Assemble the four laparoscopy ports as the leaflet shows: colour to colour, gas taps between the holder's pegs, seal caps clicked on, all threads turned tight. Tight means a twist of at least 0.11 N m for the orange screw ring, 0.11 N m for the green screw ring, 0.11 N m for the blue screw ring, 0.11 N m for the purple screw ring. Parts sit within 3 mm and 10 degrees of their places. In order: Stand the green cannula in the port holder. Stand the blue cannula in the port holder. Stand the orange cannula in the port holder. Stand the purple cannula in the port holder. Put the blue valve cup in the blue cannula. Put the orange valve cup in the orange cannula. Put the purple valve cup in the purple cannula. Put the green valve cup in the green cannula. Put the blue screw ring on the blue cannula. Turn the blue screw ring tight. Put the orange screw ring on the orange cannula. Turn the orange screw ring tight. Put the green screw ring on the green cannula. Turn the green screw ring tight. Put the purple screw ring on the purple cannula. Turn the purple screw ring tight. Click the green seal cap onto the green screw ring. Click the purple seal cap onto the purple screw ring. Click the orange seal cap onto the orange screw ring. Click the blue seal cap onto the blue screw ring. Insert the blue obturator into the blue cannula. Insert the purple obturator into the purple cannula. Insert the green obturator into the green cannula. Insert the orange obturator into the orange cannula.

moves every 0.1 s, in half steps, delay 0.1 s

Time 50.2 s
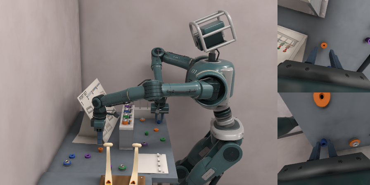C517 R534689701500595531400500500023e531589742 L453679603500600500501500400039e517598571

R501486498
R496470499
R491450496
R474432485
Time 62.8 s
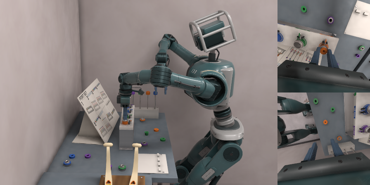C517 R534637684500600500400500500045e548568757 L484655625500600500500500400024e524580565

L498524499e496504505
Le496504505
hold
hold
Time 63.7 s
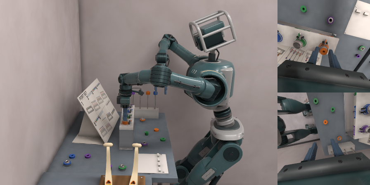C517 R534637684500600500400500500045e548568757 L484656625500600500500500400034e524580565

L500496500500500500505
L498488499500498500500
L498476495
L495466474500494500500
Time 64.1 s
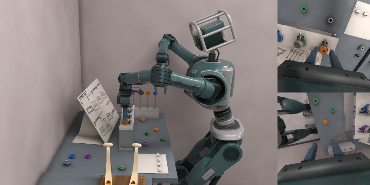C517 R534637684500600500400500500045e548568757 L484654625500600500500500400039e524580565

L489468446500490500500
L480494415500486500500e532506452
L473524388500484500500e535522445
L473540378500484500500e536538441
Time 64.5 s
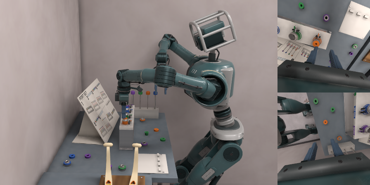C517 R534637684500600500400500500045e548568757 L481649614500600500507500400039e529579558

L472544375500484500500e535548445
L470542374500484500500e534544453
L470542374500482500500
L471542377497482501500
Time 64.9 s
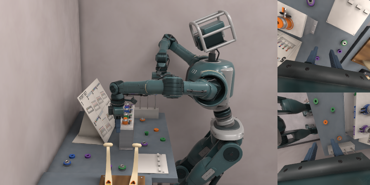C517 R534637684500600500400500500045e548568757 L476658588500600501519501402039e537588546

L472546381497484501500
L478560409499486502500
L486572443500488500500
L493564476500492500500
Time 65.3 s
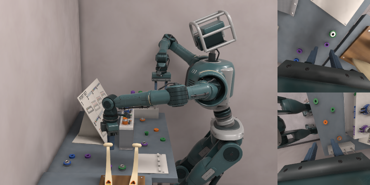C517 R534637684500600500400500500045e548568757 L471669563500600500531500405039e540595542

L496544494
L499522502
L499508502
hold
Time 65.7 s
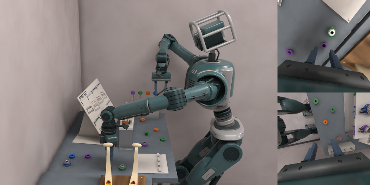C517 R534637684500600500400500500045e548568757 L470679560500600500534500406039e538599543

hold
hold
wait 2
L502516501
L503534499
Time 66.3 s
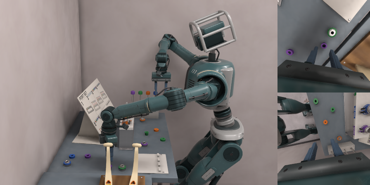C517 R534637684500600500400500500045e548568757 L470679560500600500534500406039e538599543

L503544499
L500542500
L500530500
L500514500
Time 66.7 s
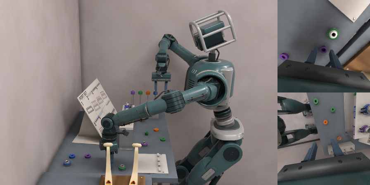C517 R534637684500600500400500500045e548568757 L470688560500600500534500406039e537602544

L500506500
L500502500
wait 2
L500498500500500500475
hold
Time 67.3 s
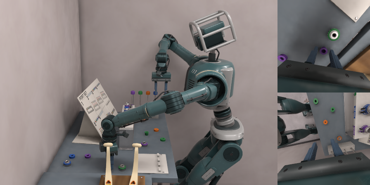C517 R534637684500600500400500500045e548568757 L470689560500600500534500406039e536603545

L500500500
hold
hold
hold
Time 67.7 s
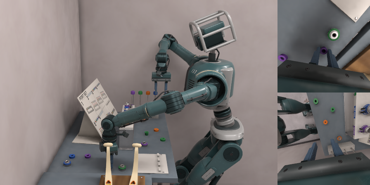C517 R534637684500600500400500500045e548568757 L470689560500600500534500406024e536603545

L500496500
L500486500
L500468506
L499448519
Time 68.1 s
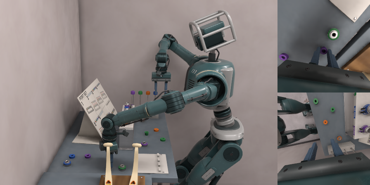C517 R534637684500600500400500500045e548568757 L470687560500600500534500406024e537602544

L496438548
L495442584
L492450611
L492452624
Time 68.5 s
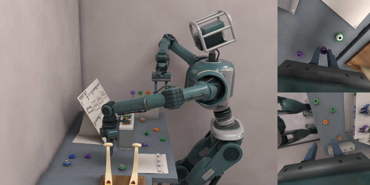C517 R534637684500600500400500500045e548568757 L469675573500600500534500406024e536598545

L492454628
L492454628e452472561
L495454627e454470566
L497452626e460470568
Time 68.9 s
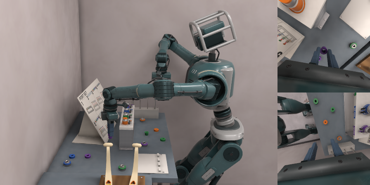C517 R534637684500600500400500500045e548568757 L467665600500600500534500406024e527593556

L504454624e463472571
L508454626
L512452627500500500500
L519452626
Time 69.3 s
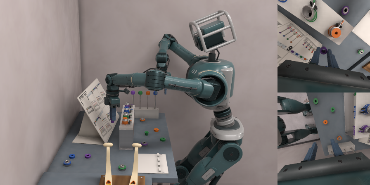C517 R534637684500600500400500500045e548568757 L468655627500600500534500406024e519586571

L524454624
L529452623e486472589
L532452620e492474591
L536452622e497478595
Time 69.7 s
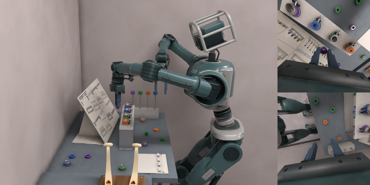C517 R534637684500600500400500500045e548568757 L473645654500600500534500406024e514581590

L536456620e504480598
L537454618e510482601
L533474606e512492595
L527508584
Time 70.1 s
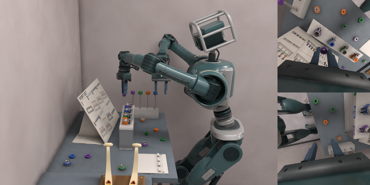C517 R534637684500600500400500500045e548568757 L481635680500600500535500406024e515577611

L514534551
L506538524
L500528504
L501514498
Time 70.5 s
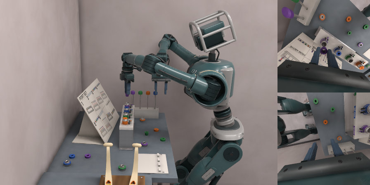C517 R534637684500600500400500500045e548568757 L483641689500600500535500406024e516580622

L498506499
hold
L500500500
hold
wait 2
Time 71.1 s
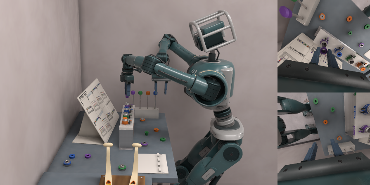C517 R534637684500600500400500500045e548568757 L483642689500600500534500406024e516580622

L501518498
L501536498
L501540498
L500532500
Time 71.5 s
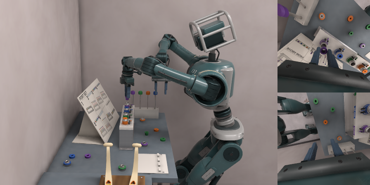C517 R534637684500600500400500500045e548568757 L484647689500600500534500406024e515582621

L500524500
L502522501
L502524501
L500524500
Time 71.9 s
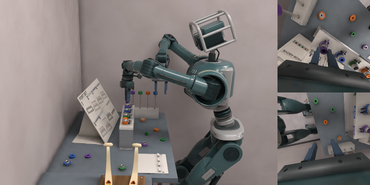C517 R534637684500600500400500500045e548568757 L484652689499600500534500406024e514585621

L500526500
L500532500499500497500
R497502501 L501530498
L501528498
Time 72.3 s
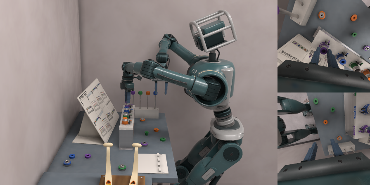C517 R534637684500600500400500500045e548568757 L484654689499600501535501406024e514586621

hold
L501522498
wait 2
L501514498
L501506498498500499510
L501504498
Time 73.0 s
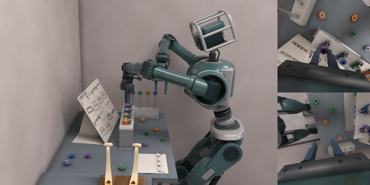C517 R534637684500600500400500500045e548568757 L484655689499600501535501406024e514587621

hold
hold
L500496500500500500511
L500488500
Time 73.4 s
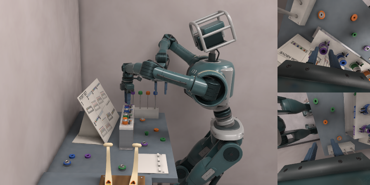C517 R534637684500600500400500500045e548568757 L484655689500600500535500406034e514587621

L500476496
L499456480
L498442456
L495452421
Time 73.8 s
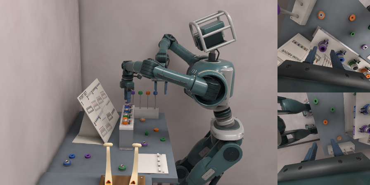C517 R534637685500600500400500500045e548568757 L484650687500600500535500406045e514584619

L493468387e501468395
L493478370e509472381
R499502497500500500494 L495478367e518480380
R494508493 L493478366e523492382
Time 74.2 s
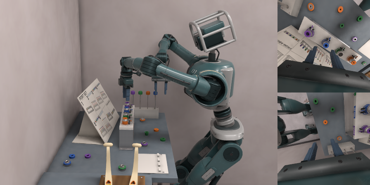C517 R534637684500600500400500500045e548568757 L482642666499600500535501406045e515577599

R489518485 L493480366e531496390
R477536467e472506463 L492480363e538498393
R464552449 L493480366e544504399
R451568433 L492478368e548510407
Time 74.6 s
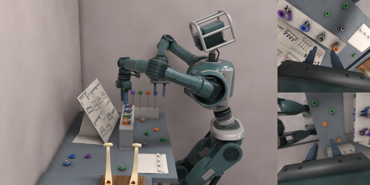C517 R531641681500600500400500500039e544569753 L481637637499600500535501406045e521576574

R444580424 L493478366e551512415
R442588419 L492478368e554514423
R444590424 L492482374e549518436
R458594443 L493500392e542522448
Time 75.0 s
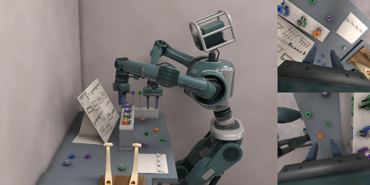C517 R520657666501600500400501500039e532578735 L480633609500600500535500406045e532578555

R475592464 L495518416e530522462
R489570485 L497526454e514516480
R497544497 L498526484
R499522502 L501518498
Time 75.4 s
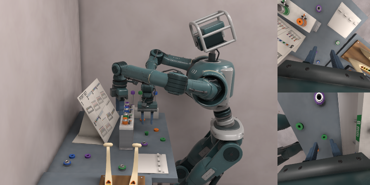C517 R514676657501600500400501499039e527590724 L479635591500600500535500406045e539583546

hold
hold
R500500500 L499500502
hold
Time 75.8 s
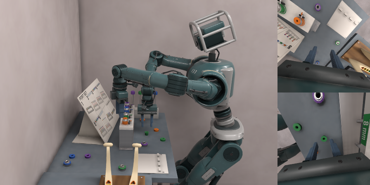C517 R514679657500600500400500499039e527591724 L479637590500600500535500406045e539584546

hold
hold
R501516498
R501532498
R501542498
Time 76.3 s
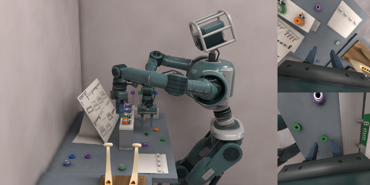C517 R514680657500600500400500499039e527592723 L479637591500600500535500406045e539583546

R500542500
R500530500
R500514500
R500504500
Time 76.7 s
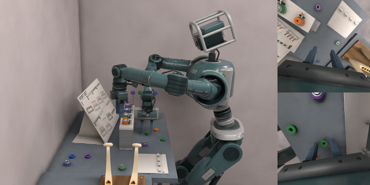C517 R513688657500600500400500499039e526597722 L479637591500600500535500406045e539584546

hold
hold
R500500500500500500474 L489506496501486498504
L476512490504466495500
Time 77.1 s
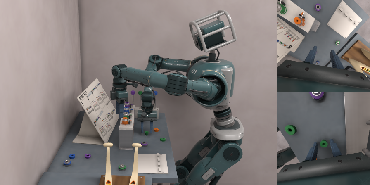C517 R513688657500600500400500499038e526597721 L479637590500600500536500407045e539583546

L457524485508440490500
L439532480510416487500
L427538478513400488500e463510533
L421538477516394491500
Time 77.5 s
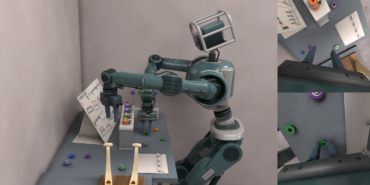C517 R513688657500600500400500499024e526597721 L469643587506600507576500435049e534585550

R500490500 L419538476517392494500
R500476500 L417538476520392497500
R494450500 L413538474521392502500
R483428495 L412538473519392506500
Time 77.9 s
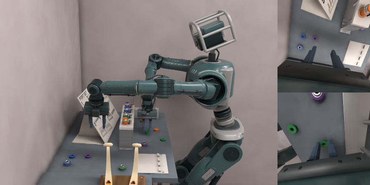C517 R513685657500600500400500499024e526596722 L452651582498597523600500510049e527590556

R464410488 L410538473518392509500
R445396480 L409538468516390513500e483520517
R433390478 L411538465514392514500e481516525
R430388476 L414540466510394517500e479518531
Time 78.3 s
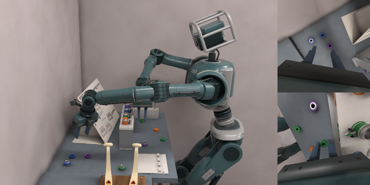C517 R505665654500600500400500500024e527588722 L433660575472593522562500578049e523596560

R432392477 L428550469507396520500e479512532
R435398479 L446560472503402519500e480512539
R437416479500500500500 L469558481502428516500e479522532
R437442479e505498438 L486554492501460509500e487530521
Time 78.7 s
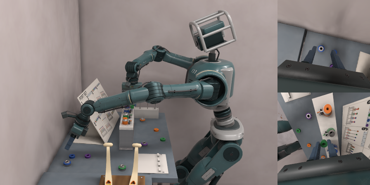C517 R490642649500600500400500499024e529582715 L420671569453588497494500600049e518600568

R458484486 L497538497499484504500e493524508
R483522493 L498516499499494502500e499512502
R496532500 L499508502
R497516501 L500500500
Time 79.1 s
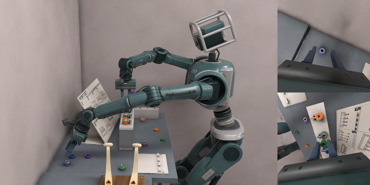C517 R483640646500600500400500499024e529583706 L419678568451587491482500598049e516605571

R500504500 L502500501
hold
hold
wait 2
R500520500
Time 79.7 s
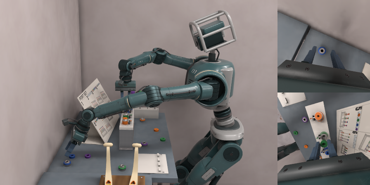C517 R483641646500600500400500500024e529584706 L419678568451587491482500598049e516605571

R499538497
R498540499
R500530500
R500524500
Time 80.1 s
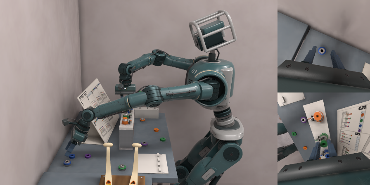C517 R483647646500600500400500500024e528587706 L419678568451587491482500598049e516605571

R500524500
R500524500
R500524500
R500522500
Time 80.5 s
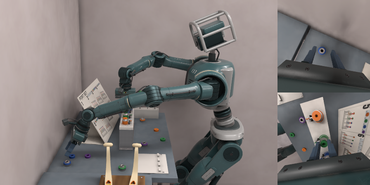C517 R483652646500600500400500499024e528589706 L419678568451587491482500598049e516605571

R500520500
R500520500
R500522500
R500524500
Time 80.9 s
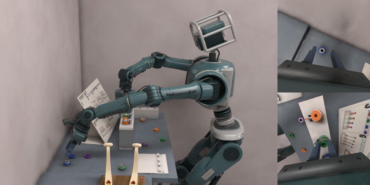C517 R483654646500600500400500500024e527590706 L419678568451587491482500598049e516605571

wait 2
R500514500 L498524499
R500506500500500500510 L498546499
R500504500 L499560497
L499554497
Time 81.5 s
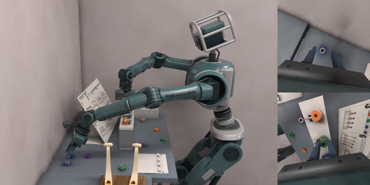C517 R483654646500600500400500500025e527590706 L419683568451587491482500598049e516608572

L500542500
L500528500
hold
L500504500
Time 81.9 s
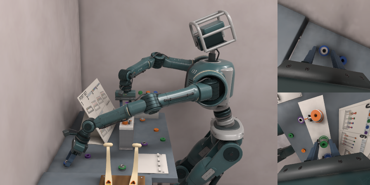C517 R483654646500600500400500500034e527590706 L419692568451587491482500598049e515615575

hold
hold
hold
L500500500500500500475
hold
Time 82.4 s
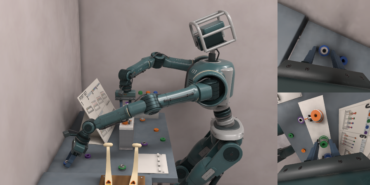C517 R483654646500600500400500500034e527590706 L419692568451587491482500598049e515616575

hold
hold
R500498500500500500511
R500490500
